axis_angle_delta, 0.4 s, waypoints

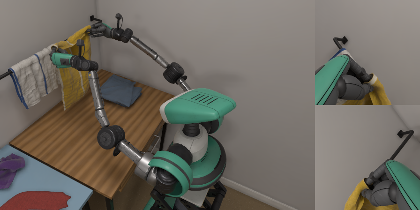R 807 -190 1381, 70 71 -12, 71 -70 -1, 0, tips 14 42 124, 21 51 126, 2 46 125, -13 47 121, -27 49 109. L 784 56 1376, 85 -52 -8, -52 -85 0, 0, tips 14 -42 124, 22 -50 126, 3 -47 126, -12 -47 122, -28 -49 109. Base. Camera -83 682 1952, 32 -67 -67, -86 -50 9

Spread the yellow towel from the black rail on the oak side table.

right position: -0.2 -0.4 0.1; rotation: 0.86 -0.51 0.02 0.3; thumb: 0.5 3.2 -1.8; index: -0.2 -1.9 -0.9; middle: 0.3 -0.9 -0.5; ring: 0.0 0.0 0.0; little: 0.0 0.0 0.0
left position: -0.2 -0.4 0.2; rotation: 0.80 -0.54 0.26 0.2; thumb: 0.6 -3.5 -1.9; index: -0.3 2.1 -1.0; middle: 0.2 1.1 -0.6; ring: 0.0 0.0 0.0; little: 0.0 0.0 0.0
base: 0.9 1.4 0.6
